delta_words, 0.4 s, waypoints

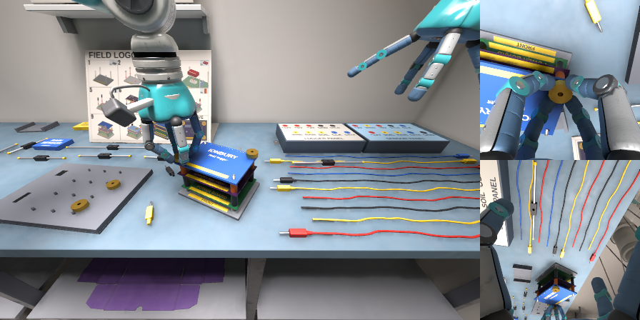R 301 60 307, -15 99 -2, -56 -10 -82, 116, tips 0 -65 123, 96 0 109, 0 65 123, -96 0 109. L -113 163 256, 0 100 0, -84 -1 -54, 19, tips 0 17 123, 16 0 123, 0 -16 123, -17 0 123. Base. Head 0 34. Camera 265, 0 57 82, 100 0 0

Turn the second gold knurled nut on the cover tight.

R right 0 close 1i500500500m500500500r500500500 L right 0 ccw 7 open 10t500506500i505500500m500494500r495500500 B500500500
